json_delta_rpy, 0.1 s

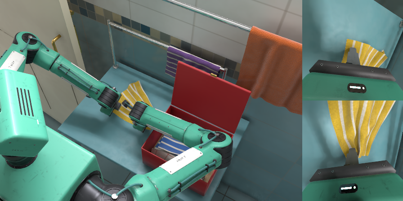R 566 -25 18, 35 10 -93, 94 3 35, 0. L 558 158 17, 34 24 -91, 94 3 35, 0. Base. Camera -87 -480 1328, 48 31 -82, 53 -85 -1

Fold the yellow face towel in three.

{"right": {"position": {"x": -0.7, "y": 0.2, "z": 4.5}, "rotation": {"roll": -0.4, "pitch": 0.8, "yaw": -0.2}, "grip": 0.14}, "left": {"position": {"x": -0.6, "y": 0.4, "z": 5.1}, "rotation": {"roll": -0.5, "pitch": 0.8, "yaw": -0.3}, "grip": 0.14}}
